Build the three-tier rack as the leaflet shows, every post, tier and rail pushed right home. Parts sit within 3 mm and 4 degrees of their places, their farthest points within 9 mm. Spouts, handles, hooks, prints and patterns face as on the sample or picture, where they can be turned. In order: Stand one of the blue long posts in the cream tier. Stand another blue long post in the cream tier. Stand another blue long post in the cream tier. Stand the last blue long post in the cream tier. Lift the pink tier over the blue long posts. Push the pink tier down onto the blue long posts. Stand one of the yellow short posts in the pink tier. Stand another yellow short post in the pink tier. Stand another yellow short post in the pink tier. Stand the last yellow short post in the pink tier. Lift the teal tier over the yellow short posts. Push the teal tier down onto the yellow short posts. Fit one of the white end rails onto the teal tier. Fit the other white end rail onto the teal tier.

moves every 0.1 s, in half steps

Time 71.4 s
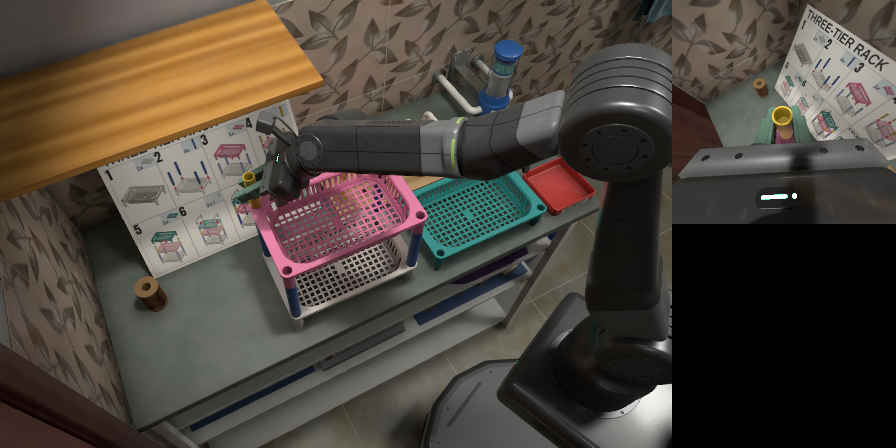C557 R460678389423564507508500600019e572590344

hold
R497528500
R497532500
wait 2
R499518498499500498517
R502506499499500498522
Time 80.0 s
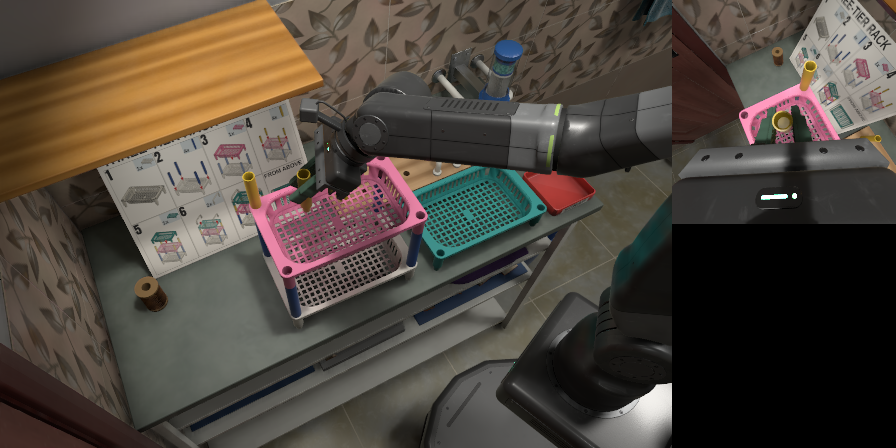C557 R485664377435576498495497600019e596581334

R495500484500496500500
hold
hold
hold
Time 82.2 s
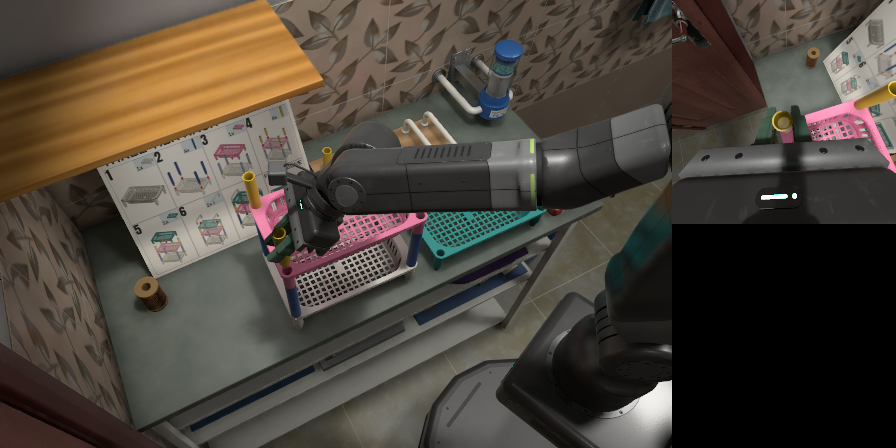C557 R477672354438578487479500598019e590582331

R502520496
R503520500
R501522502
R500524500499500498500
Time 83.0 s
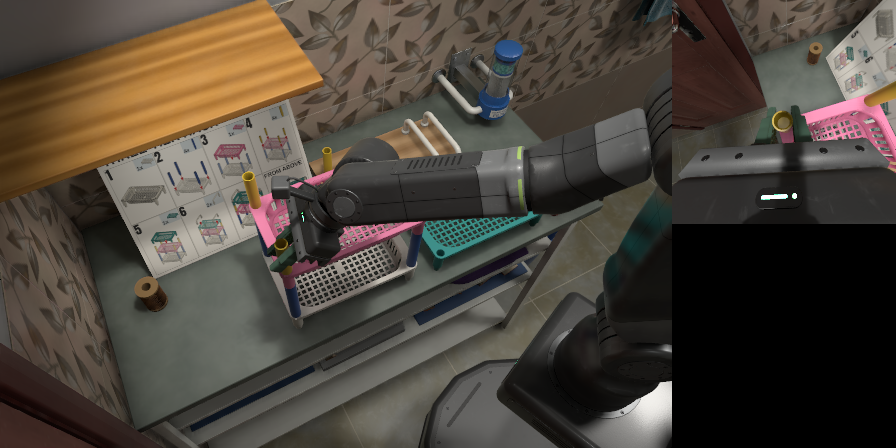C557 R477679354438577487479500598019e586583332

hold
hold
R502514499499500498517
R502504499500500500522
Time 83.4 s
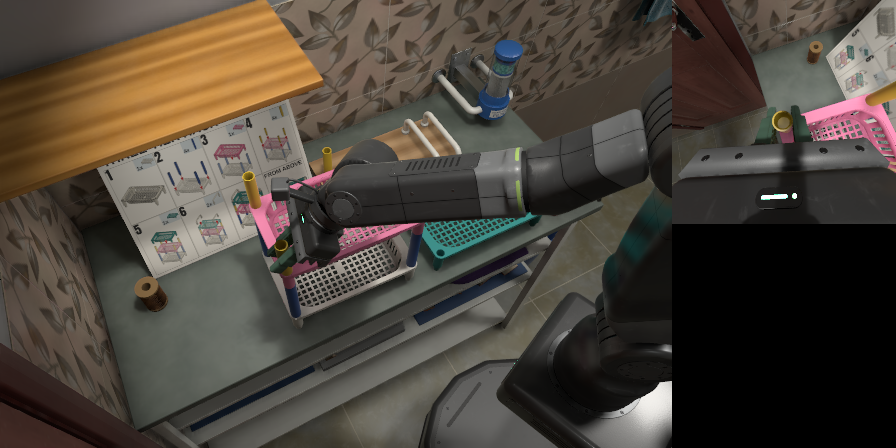C557 R477679354438577487479500598019e586583332

R502500499
hold
hold
R503496500
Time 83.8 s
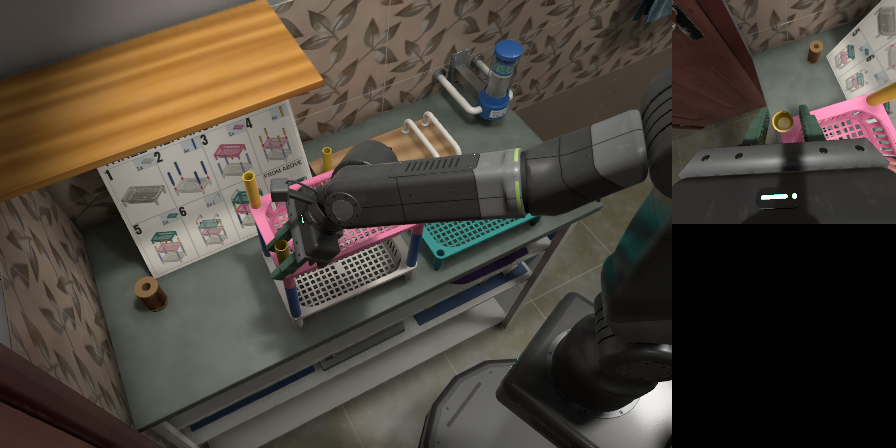C557 R476679354438578487479500598041e586583332

R506486501
R510474503
R518456504
R525440511
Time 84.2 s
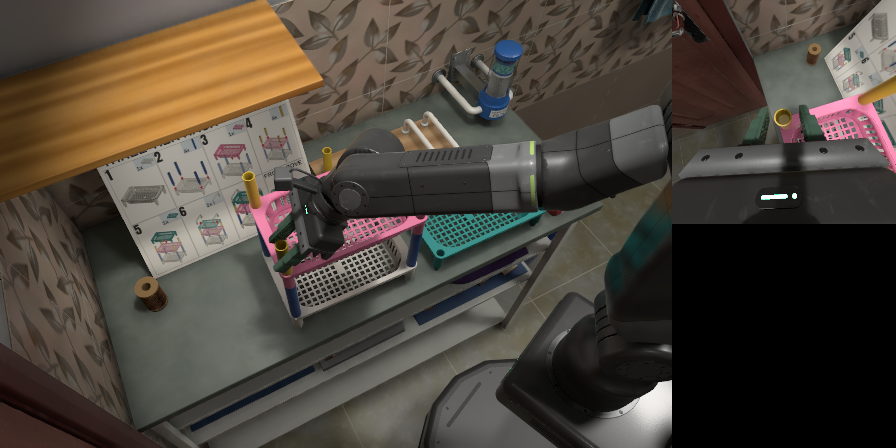C557 R478674354438578487479500598041e590582332

R536432529500504500500
R545438549499510498500
R552458571499514498500
R551480587499518498500
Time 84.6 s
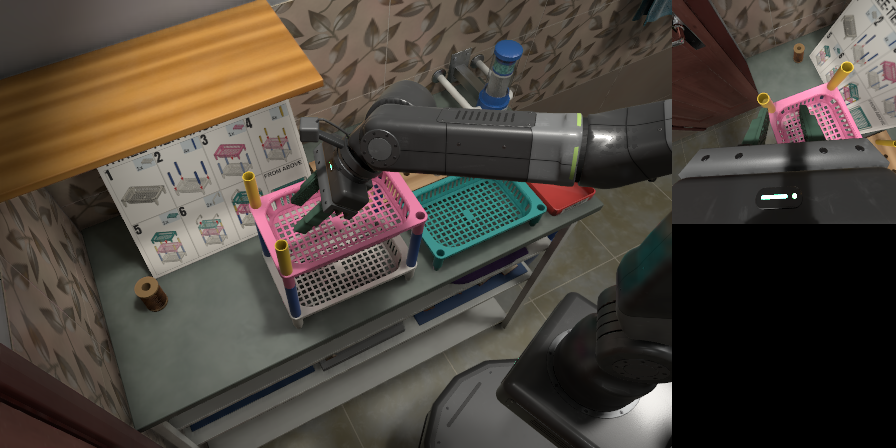C557 R487662364438578490485501599041e601580331

R549504595499520498500
R546518598497522500500
R542528598497522500500
R539534598499520498500
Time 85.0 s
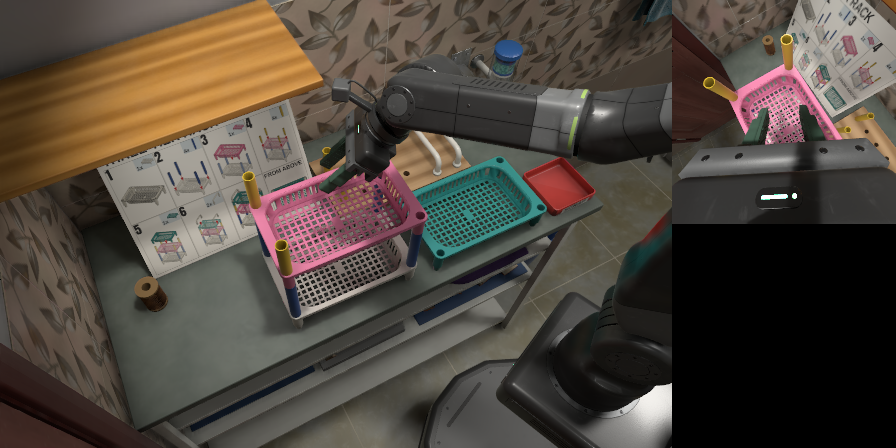C557 R498665388438578499503503600041e601580334

R533538597500520500500
R527538599500522500500
R522540598499520498500
R517544599499520498500
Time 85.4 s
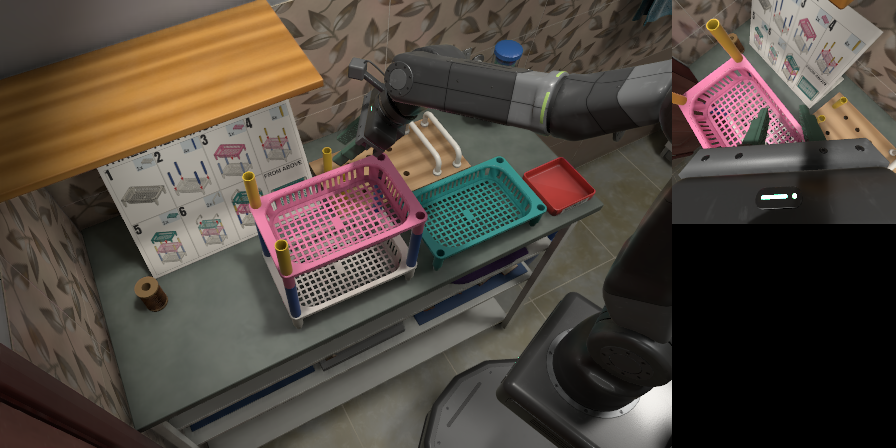C557 R503674409438578508517504598041e595582342

R512550595500520497500
R509558590500518497500
R500566584501518494500
R493572579501518494500
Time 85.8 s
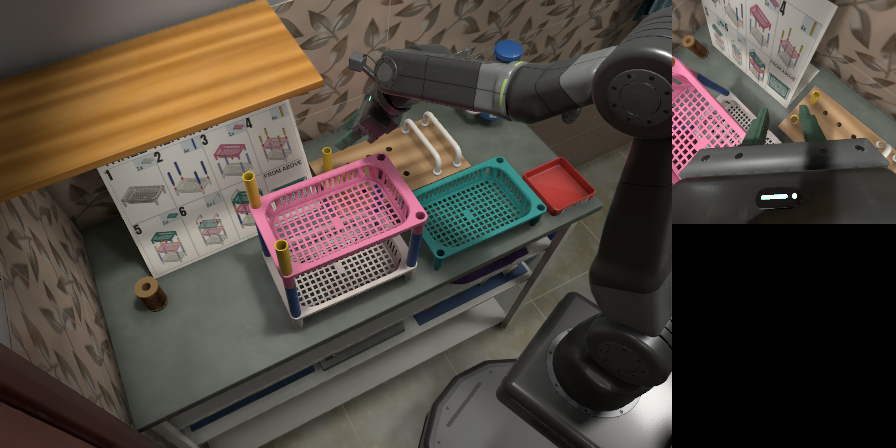C557 R504686427442580515529504596041e585587355

R484576573501516494500
R481578569501516492500
R477580561501516492500
R476580555501514492500
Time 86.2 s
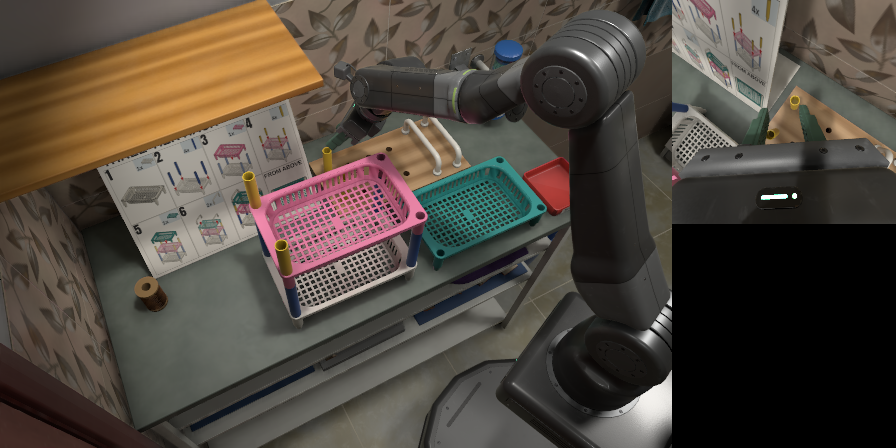C557 R499705444449584522542502591041e572597368

R477572544501510494500
R481562531502508496500
R489544515
R495530506
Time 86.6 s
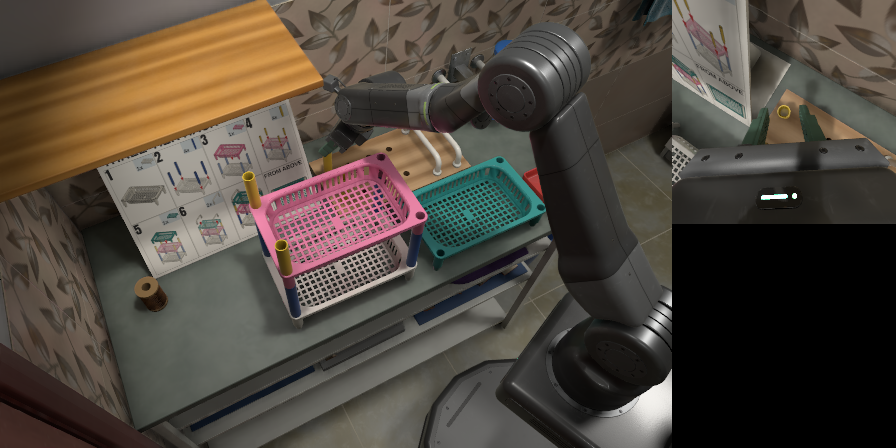C557 R496718450453585524546500589041e563607376

R498514501
R500502500
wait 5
R500498497
hold
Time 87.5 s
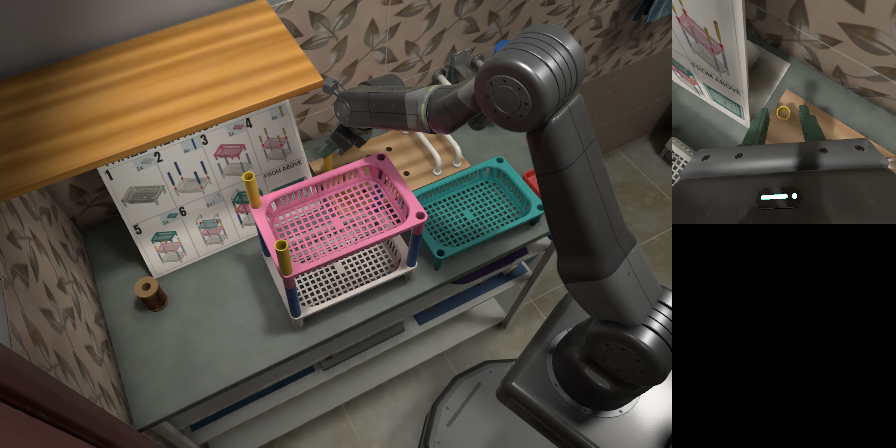C557 R495719450453585525546500589041e563608377

hold
hold
R500506500
R496518501
R492532503
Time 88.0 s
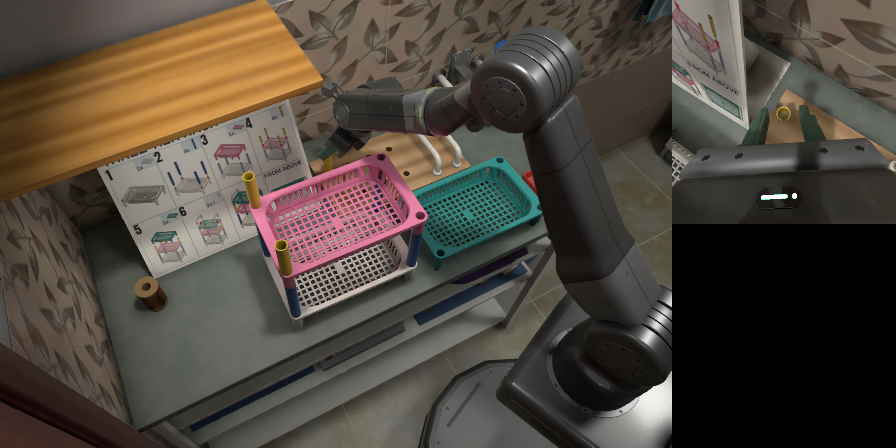C557 R495721450453585525546500589041e562609378

R491542504
R491546504
R490546503
R493536500
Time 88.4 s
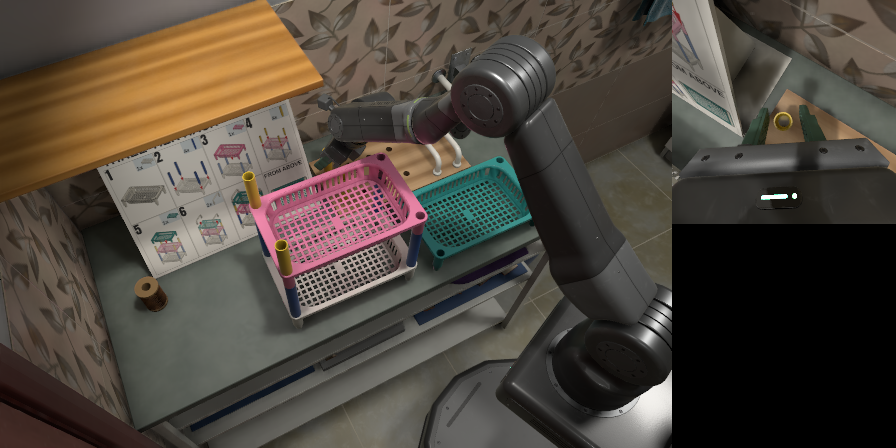C557 R492732451453585525546500589041e557615381

R496522501
R500508500
hold
R502498499
R502498499500500500460
R500500500
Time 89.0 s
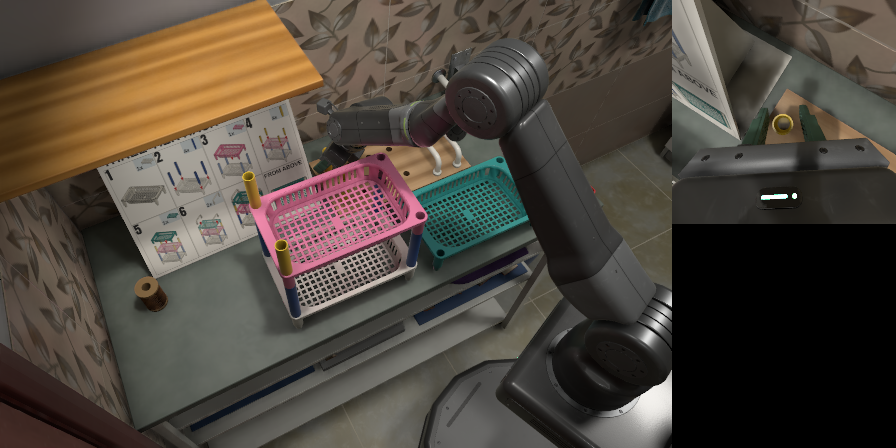C557 R492734451453585525546500589041e556617382

hold
hold
hold
hold
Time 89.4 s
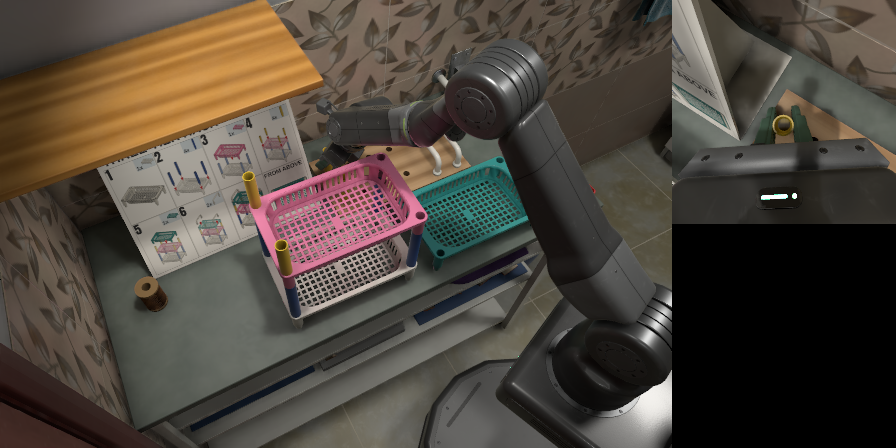C557 R492734452453585525546500589019e556617383

hold
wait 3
R502486499
R502472499
R502452496
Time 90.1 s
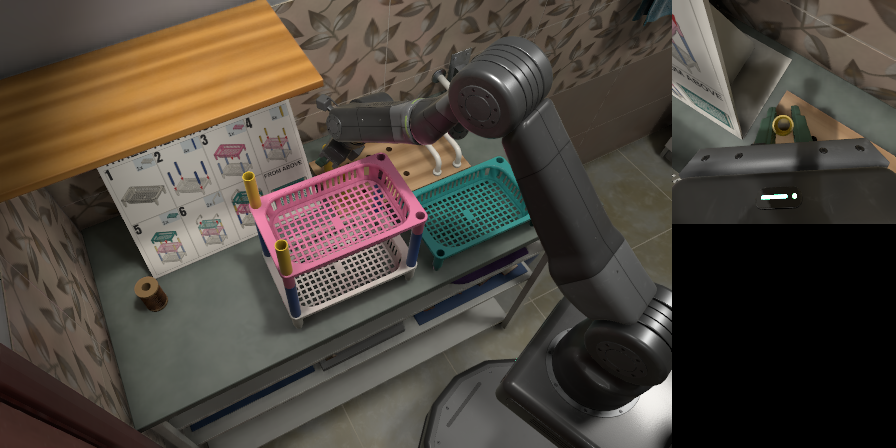C557 R492730452453585525546500589019e556616382

R505436494
R520420483498498501500
R533412474498496501500
R540408463498494501500
